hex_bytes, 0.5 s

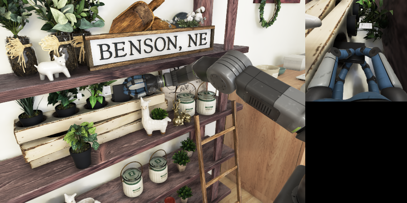R -136 298 895, -98 14 -12, -18 -70 69, 20, tips 0 -16 146, 13 -5 143, -1 20 145, -22 1 144. Camera 1296, -2 38 93, 100 4 0

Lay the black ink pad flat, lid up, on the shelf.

8C58B27AD7208B9803F7080080080081682D80F80280F80E7E97EC813
